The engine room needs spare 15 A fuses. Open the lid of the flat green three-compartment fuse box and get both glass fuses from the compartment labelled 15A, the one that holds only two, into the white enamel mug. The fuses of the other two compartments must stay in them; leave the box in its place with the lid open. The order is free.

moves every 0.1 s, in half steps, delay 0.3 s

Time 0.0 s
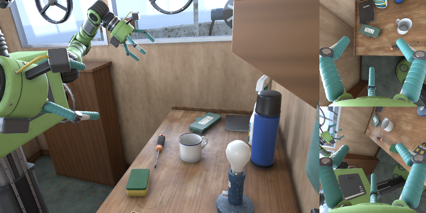C523 R461534349545544578566542438102e405570289 L485535478571570498502496400102e405528526

hold
L504506501
L512516502502498502500
L527536506501496506500
L545560509502492509500
L563584513504490513500
L577604513505488515500
L584614517505486517500
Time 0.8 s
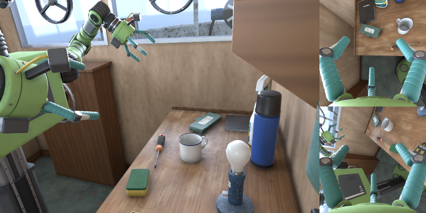C523 R461534349545544578566542438102e405570289 L486537478570571499502496400102e405528526

L589620516505486517500
L590622518505486517500
L590624518507486518500
L590624518507486518500
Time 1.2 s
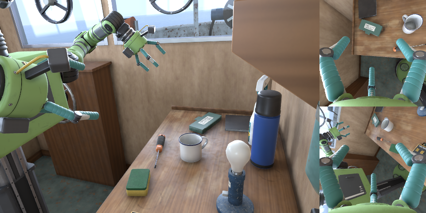C523 R461534349545544577566542438102e405570289 L497550480565576504508499400102e413526526

L591624516507484518500
L591624516507484518500
L591624516507484518500
L590624518507486518500
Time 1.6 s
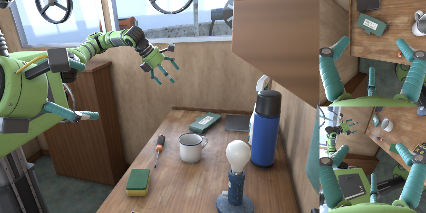C523 R461534349545544577566542438102e405570289 L510568482557582511515502401102e427528524

L588624518505486517500
L586620517505486515500
L581612514505486515500
L567594512505488513500e568554448
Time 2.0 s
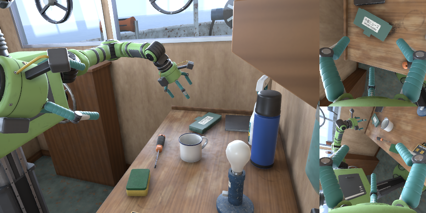C523 R461534349545544577566542438102e405570289 L524586485548586517523507403102e443538520

L551570508
L533544507503494505500
L518522504
hold
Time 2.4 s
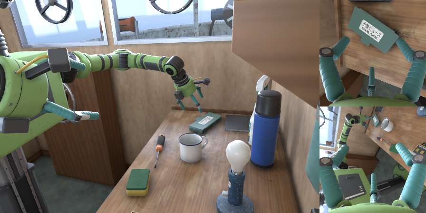C523 R461534349545544577566542438102e405570289 L536604487539589523529512405102e455549512

L502502498500500500500
L502500500
hold
hold
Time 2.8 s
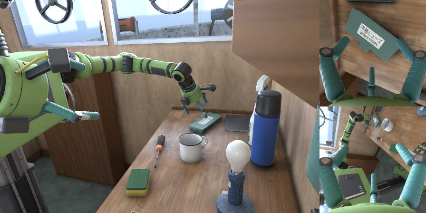C523 R461534349545544577566542438102e405570289 L540609488536590525531514406102e459551509

L504506503
L509518506
L518536510
L525552515
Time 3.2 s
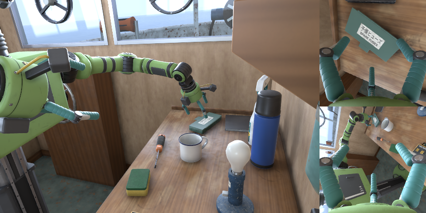C523 R461534349545544578566542438102e405570289 L541609488536590525530514406102e460551508

L529562518
L527562518
L524554515
L520546512
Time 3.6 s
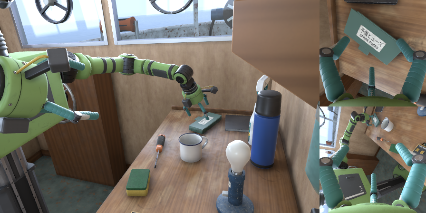C523 R461534349545544578566542438102e406570289 L543613489536590525531514406102e461553507

L513534509
hold
L504510503
hold
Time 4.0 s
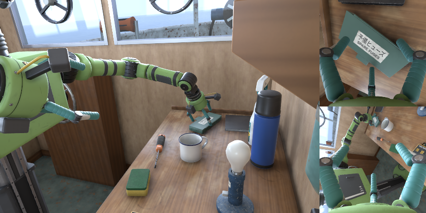C523 R461534349545544577566542438102e406570289 L546622492536590525530514406102e463556504

hold
hold
R500500500500500500460 L500500500500500500460
R500500500500500500460 L500500500500500500460
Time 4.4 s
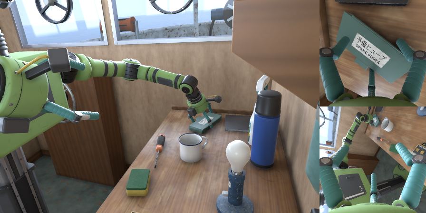C523 R461534349545544578566542438102e405570289 L547624492536590525530514406102e463558503

R500500500500500500460 L500500500500500500460
R500500500500500500460 L500500500500500500460
R500500500500500500460 L500500500500500500490
L500500500500500500490
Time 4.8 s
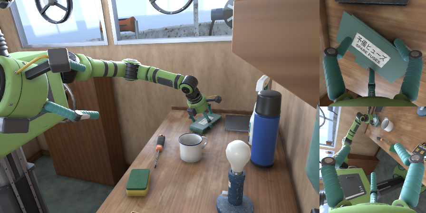C523 R461534349545544578566542438089e405570289 L547624492536590525530514406090e463558503

L500500500500500500490
hold
hold
hold
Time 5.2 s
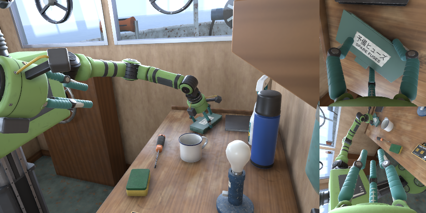C523 R461534349545544578566542438025e405570289 L547624492536590525530514406089e463558503

hold
hold
L502498500
L502492500
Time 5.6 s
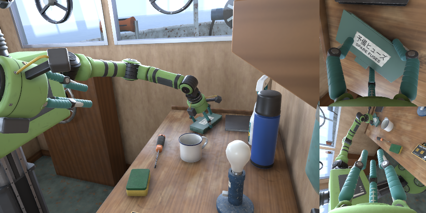C523 R461534349545544578566542438025e405570289 L547624492536590525530514406089e463558503

L502480500
L500460500
L500440500
L500426500
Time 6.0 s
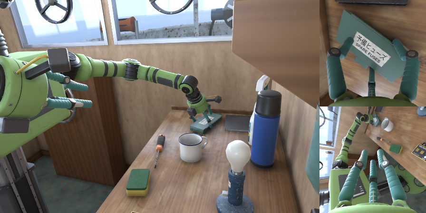C523 R461534349545544578566542438025e405570289 L547624492536590525530514406089e463558503

L498418500
L500414500
L497414495500498500500
L489420482500494500500
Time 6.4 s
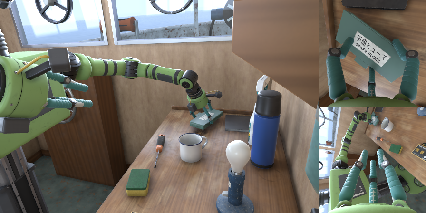C523 R461534349545544578566542438025e405570289 L548617492536590525530514406089e463555504

L477432461500488500500
L462450433500480500500
L451464410500472500500
L444478395500468500500
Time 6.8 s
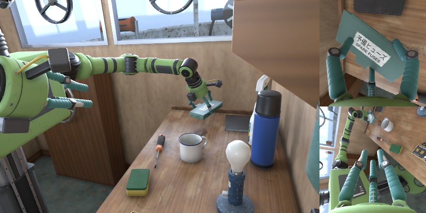C523 R461534349545544578566542438025e405570289 L547605492536590525531514406089e463552506

L441486388502464500500
L440492384502464500500
L440496382500462500500
L440498382500462500500e548518432
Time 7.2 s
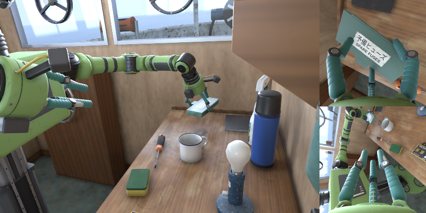C523 R461534349545544578566542438025e405570289 L541598481533590529542513410089e465551504

R500502500 L443498380500462500500e552504427
R503510505496500497500 L443498378500462500500e555486421
R506522509493498494500 L447498377500464500500e556474415
R512544521486496487500 L449498378500464500500e555462409
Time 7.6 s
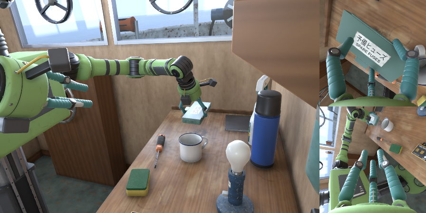C523 R461534349545544577566542438025e405570289 L532597463527590535559513420089e471555496

R518566530479494482500 L451498378500462500500e552456402
R525586540472492476500 L456498377500462500500e547452397
R529600547467490471500 L458498375500462500500e543448386
R531608549464488468500 L460498374500462500500e536446381
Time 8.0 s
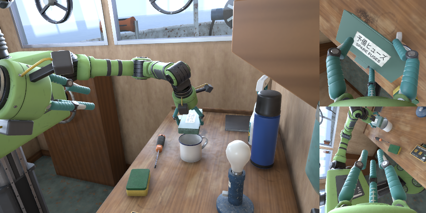C523 R462536350546545576567539437025e405571289 L524598445519590539573513433089e479552484

R532612551464488468500 L463498372500462500500e527446379
R532612551464488466500 L465500372500462500500e520446371
R532612551464490466500 L465502372500462500500e509446365
R530612553464490466500 L467506373500464500500e499454361
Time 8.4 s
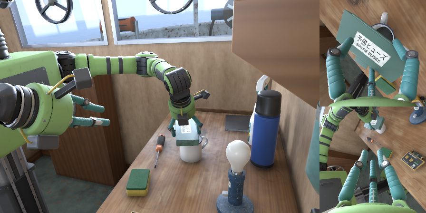C523 R466550356549551571574519436025e404578293 L517598426511590542584514448089e486545468

R532612553464490468500 L470510376500464498500e490476367
R532614553464490468500 L474520387498468498500e485500381
R534616552465490471500e484534529 L478532406498474498500e482518398
R535614550469492473500e480548539 L484550436498482500500e484530429
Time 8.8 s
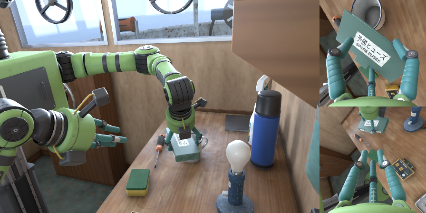C523 R471567364554555564579494439025e402586298 L511598407502590544593515466089e488537448

R535612548474492476500 L491562464
R536610546479494482500 L497572485
R538608542484496487500 L499576496
R539604539 L500578500
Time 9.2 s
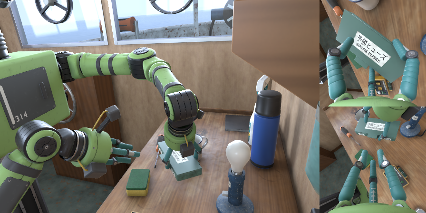C523 R477584372559557557579471446025e399593303 L508602392496590544597514480089e485538431

R536598534 L500574500
R529582526 L500564498
R521560518 L500552500
R512534511 L500538500
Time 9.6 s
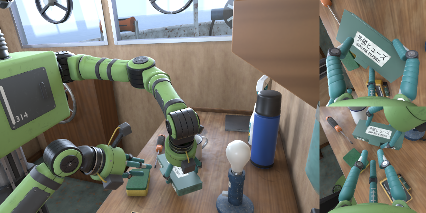C523 R482600378562557553578460452025e397599310 L507613390495590543597514482089e484545428

L498528500
hold
R500502500
L500502500
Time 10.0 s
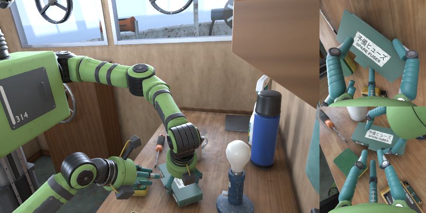C523 R486611382562557553578459452025e396602314 L508622390495590543597514482089e483550426

hold
L500500500500500500500
hold
hold
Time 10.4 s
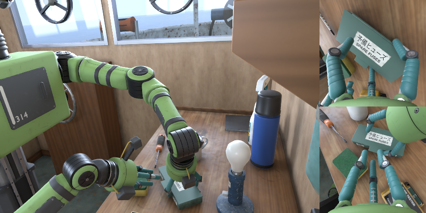C523 R486611382563557553578459452025e396602315 L507624390495590543597514482089e482551426

R505508503 L500502500
R511518508 L500506500
R517534516 L500508500
R522544521 L500512500
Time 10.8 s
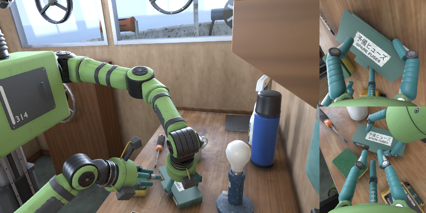C523 R486612382563557553578459452025e396602315 L507624390495590543597514482089e482551426

R526550524500502500500 L500514500
R528546524 L500516500
R528536522
R527524520
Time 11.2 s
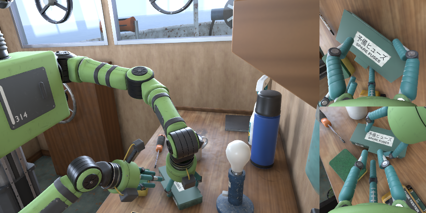C523 R488615384563557553578459452025e397603317 L507624390496590543597513482089e482551425

R527514518
R523506517
R518500512
R513494507
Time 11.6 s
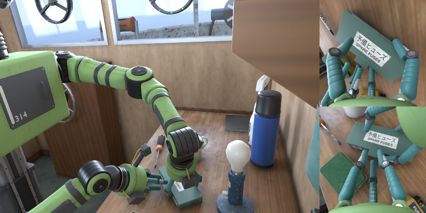C523 R492621387563557552577459451025e399604321 L507624390496590543597513482089e482552425

R510488502
R508484502
R508480502
R506478501
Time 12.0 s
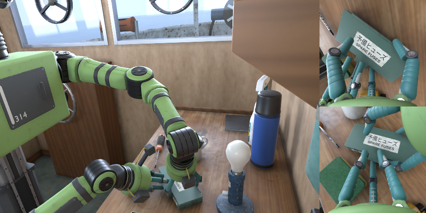C523 R494622389563558552577459452026e401604323 L508624390496590543597513482089e482552426

R504488501
hold
hold
hold
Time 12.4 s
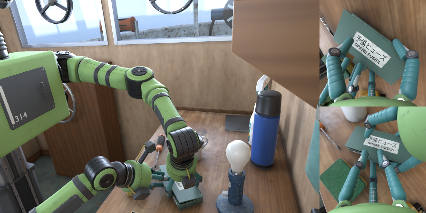C523 R495620389563558552577459451025e402604323 L508624390496590543597513482089e482552426

hold
R493502493 L498514500
R485504485 L498510500
R473494472 L498506500
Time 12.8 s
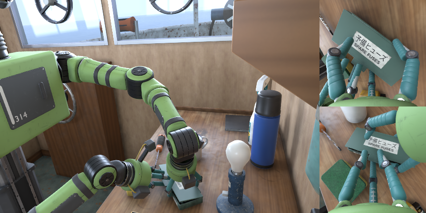C523 R495619390563557552577459451025e402604323 L508624390496590543597513482089e482552426

R464478464 L498504500
R454448454
R448424445
R445408428
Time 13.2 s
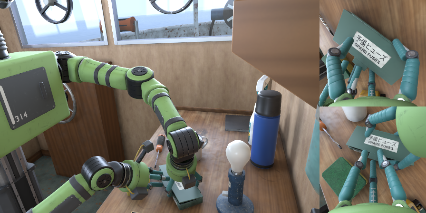C523 R493619388563557552577459451025e400604321 L508624390496590543597513482089e482552426

R448402414 L498502502
R455404399 L498496502
R459406390 L498486502
R462410384 L498466502e507476506
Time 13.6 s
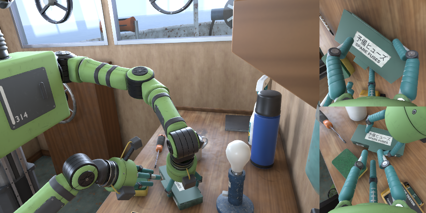C523 R486610381563557552577459451025e396602314 L508624390496590543597513482089e482552426

R465410383 L500444500e509462508
R466414387 L500426500
R468422396e450430437 L500418500
R476438418 L500414500
